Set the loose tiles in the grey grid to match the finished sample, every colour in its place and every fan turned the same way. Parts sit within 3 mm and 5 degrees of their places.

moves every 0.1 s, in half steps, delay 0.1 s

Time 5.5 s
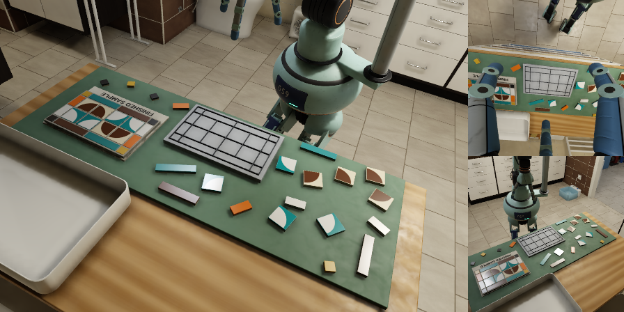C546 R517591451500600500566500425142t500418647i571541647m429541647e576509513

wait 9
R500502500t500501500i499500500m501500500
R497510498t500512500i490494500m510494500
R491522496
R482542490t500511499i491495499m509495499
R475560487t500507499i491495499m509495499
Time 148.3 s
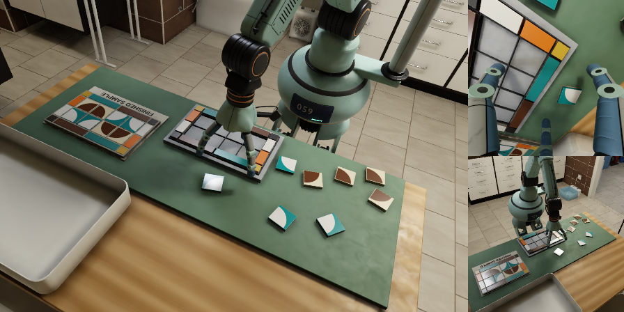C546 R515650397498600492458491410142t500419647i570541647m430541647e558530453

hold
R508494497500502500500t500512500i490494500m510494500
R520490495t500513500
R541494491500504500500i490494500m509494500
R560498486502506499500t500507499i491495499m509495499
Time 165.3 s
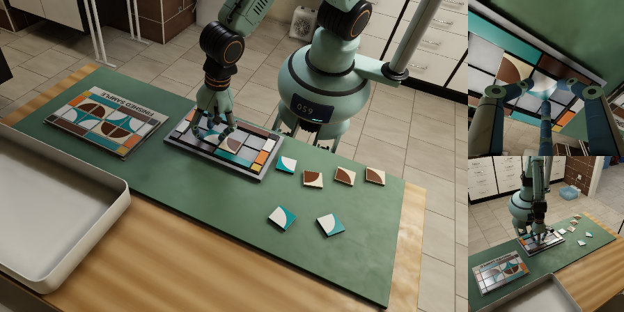C546 R500653417498600500410498543043t500469647i525515647m475515647e551531458

hold
hold
hold
hold
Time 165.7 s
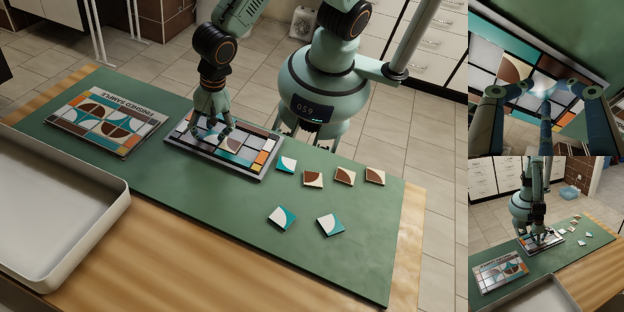C546 R500653417500600501410500543043t500469647i525515647m475515647e550532458

Rt500508497i490494495m510494495
Rt500497499i502501498m498501498
R500500500t500490500i510506500m490506500
Rt500488500i512507500m488507500
hold
Rt500497500m495503500
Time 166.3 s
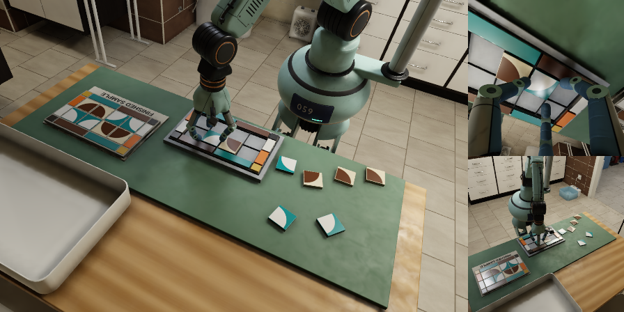C546 R500653417500600501410500543059t500461647i532519647m468518647e550532458

Ri501501500m499501500
hold
R500498500
R500494500
R500484500
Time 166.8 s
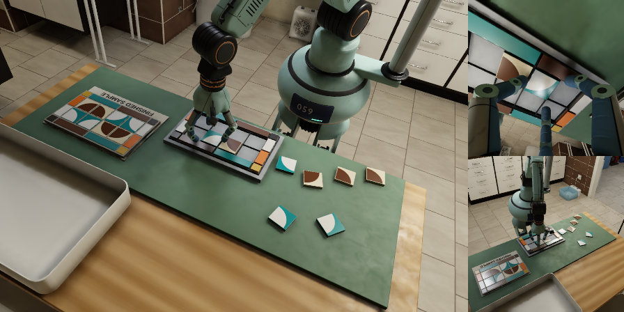C546 R500653417500600501410500543068t500458647i536522647m464521646e550531458

R500480500
R500486500
hold
hold
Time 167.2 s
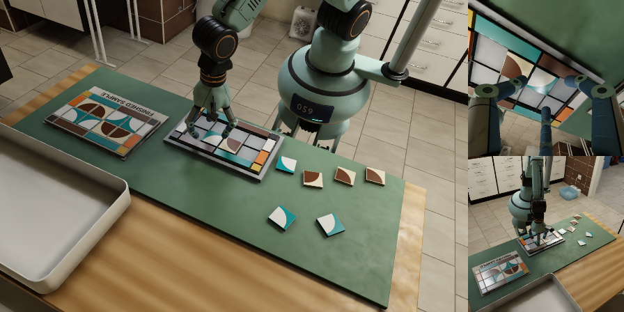C546 R500650417500600500410500543068t500458647i536522647m464521646e551530459

hold
R510500489
R519500474500502500500
R538502451500506500500
R554502429500510500500
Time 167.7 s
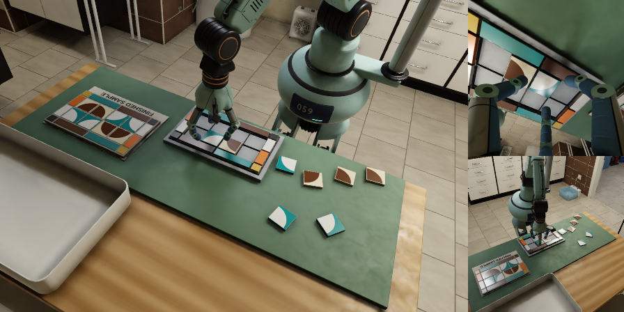C546 R503650413500600501410500544068t500458647i536522647m464521646e553531456

R567502411500512500500
R574502402500512500500
R579502399500512500500
R579502397497512499500
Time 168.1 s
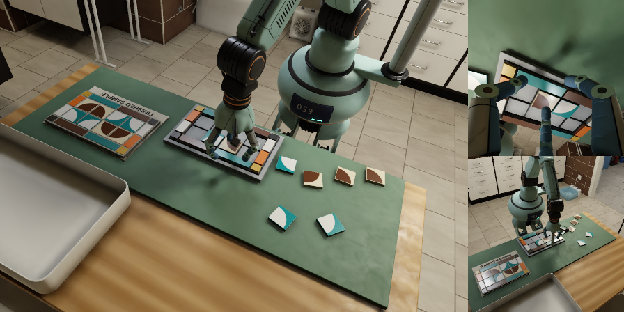C546 R518650394500600501414499551068t500458647i536522647m464521646e559534447

R577500400497510499500
R577500400497510499500
R571502406497512499500
R561506420498510501500
